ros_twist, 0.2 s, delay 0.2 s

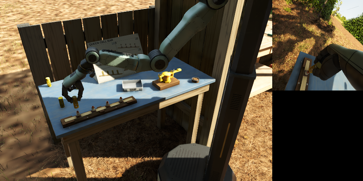R 679 403 985, 0 0 -100, 83 56 0, 17, tips 20 38 148, 30 74 149, 7 75 149, -14 51 67. Base. Camera -4 1171 1641, 33 -78 -53, -93 -38 -2

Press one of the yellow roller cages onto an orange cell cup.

twist: {linear: {x: -0.005, y: -0.005, z: -0.091}, angular: {x: 0.03, y: -0.15, z: -0.04}}
gripper: {position: 0.002}
thumb: {thumb_x: 0.000, thumb_y: 0.000, thumb_z: 0.000}
index: {index_x: 0.000, index_y: 0.000, index_z: 0.000}
middle: {middle_x: 0.000, middle_y: 0.000, middle_z: 0.000}
ring: {ring_x: 0.000, ring_y: 0.000, ring_z: 0.000}
cmd_vel: {linear: {x: 0.000, y: 0.000}, angular: {z: 0.00}}
